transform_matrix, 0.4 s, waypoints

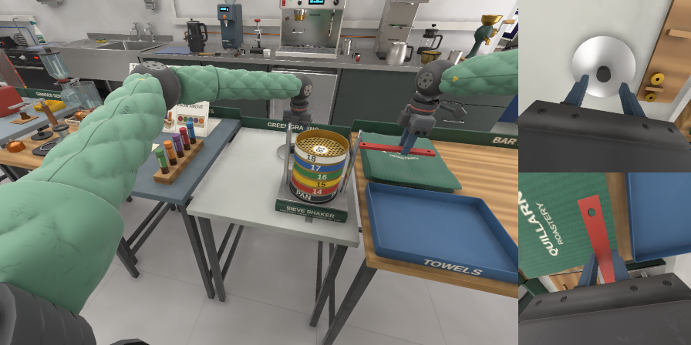R 880 -131 177, 0 0 -100, -99 -17 0, 25. L 979 239 81, 0 0 -100, 0 -100 0, 56. Camera 145 36 553, 72 32 -62, 41 -91 0
right matrix: 0.171 -0.985 0.004 0.880 -0.985 -0.171 0.001 -0.131 0.000 -0.004 -1.000 0.177; gripper: 0.025
left matrix: 1.000 -0.003 0.004 0.979 -0.003 -1.000 -0.001 0.239 0.004 0.001 -1.000 0.081; gripper: 0.056

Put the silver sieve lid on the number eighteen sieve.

right matrix: 0.171 -0.985 0.004 0.880 -0.985 -0.171 0.002 -0.131 -0.001 -0.004 -1.000 0.177; gripper: 0.001
left matrix: 1.000 0.005 0.000 0.977 0.005 -1.000 0.006 0.241 0.000 -0.006 -1.000 0.025
